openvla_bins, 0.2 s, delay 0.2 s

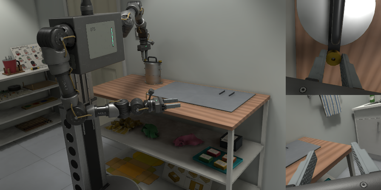R 177 41 1440, 100 -9 5, 7 31 -95, 64. L 16 -302 2294, 7 95 31, -72 26 -65, 26. Base. Camera 1438, -7 -95 -32

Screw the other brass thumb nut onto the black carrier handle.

128 128 128 128 128 128 148 128 128 128 128 128 128 94 128 128 128
